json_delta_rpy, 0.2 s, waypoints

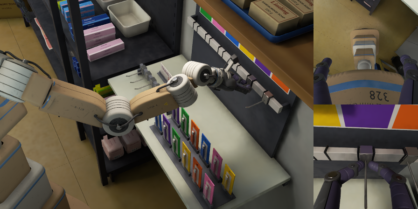R 491 -786 268, 67 -51 -54, -60 -80 1, 6, tips 0 -10 146, 0 12 147. L 283 -26 437, 0 0 -100, 0 -100 0, 126, tips 0 75 146, 0 -74 147. Base. Camera -442 -917 1124, 61 30 -73, 45 -89 1

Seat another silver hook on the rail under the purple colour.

{"right": {"position": {"x": -0.1, "y": -0.1, "z": -1.4}, "rotation": {"roll": 0.1, "pitch": 0.0, "yaw": 0.0}, "thumb": {"thumb_x": 0.0, "thumb_y": -5.2, "thumb_z": -0.6}, "index": {"index_x": 0.0, "index_y": 1.9, "index_z": -1.1}}, "left": {"position": {"x": -0.3, "y": 0.3, "z": 0.0}, "rotation": {"roll": -0.1, "pitch": -0.1, "yaw": 0.0}}, "base": {"forward": 0.2, "left": 0.2, "turn_left": 0.0}}
